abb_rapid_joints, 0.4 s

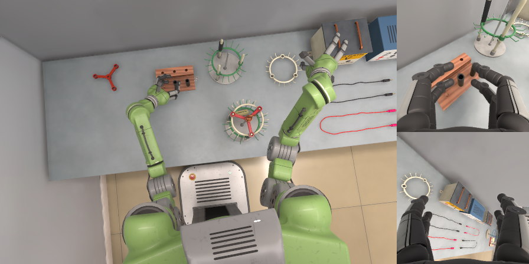R joints 20 5 51 99 38 -131 70, 561 -416 397, 66 -42 -62, 34 -57 75, 126, tips 18 -74 147, 18 74 147, -18 74 147, -18 -74 147. L joints 12 -16 47 72 68 -83 58, 602 139 123, 61 -54 -59, -66 -75 0, 34, tips 18 25 147, 18 -25 147, -18 -25 147, -18 25 146. Torso joints 737. Base. Camera 236 39 1345, 11 1 -99, -11 -99 -2
T_ROB_R: MoveAbsJ [20.0,4.5,51.3,99.5,37.9,-130.9,70.4], vmax, fine, tool0;
T_ROB_R: g_MoveTo 126.1;
T_ROB_R: Set_thumb [18.4,-73.9,146.7];
T_ROB_R: Set_index [18.4,73.7,146.7];
T_ROB_R: Set_middle [-18.4,73.7,146.7];
T_ROB_R: Set_ring [-18.4,-73.7,146.7];
T_ROB_L: MoveAbsJ [11.8,-16.0,46.8,72.5,67.6,-83.3,58.0], vmax, fine, tool0;
T_ROB_L: g_MoveTo 33.9;
T_ROB_L: Set_thumb [18.4,25.1,147.0];
T_ROB_L: Set_index [18.4,-24.8,146.8];
T_ROB_L: Set_middle [-18.4,-25.4,146.5];
T_ROB_L: Set_ring [-18.4,24.8,146.4];
Set_torso [737.2];
Set_base [0.0,0.0,0.0];

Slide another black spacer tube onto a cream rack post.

T_ROB_R: Set_index [18.4,73.6,146.7];
T_ROB_R: Set_middle [-18.4,73.6,146.7];
T_ROB_R: Set_ring [-18.4,-73.6,146.7];
T_ROB_L: MoveAbsJ [12.1,-16.7,45.7,72.7,66.2,-80.7,56.8], vmax, fine, tool0;
T_ROB_L: Set_thumb [18.4,25.2,147.0];
T_ROB_L: Set_index [18.4,-24.8,146.7];
T_ROB_L: Set_middle [-18.4,-25.3,146.5];
T_ROB_L: Set_ring [-18.4,25.5,146.5];
Set_base [0.1,-0.1,0.0];
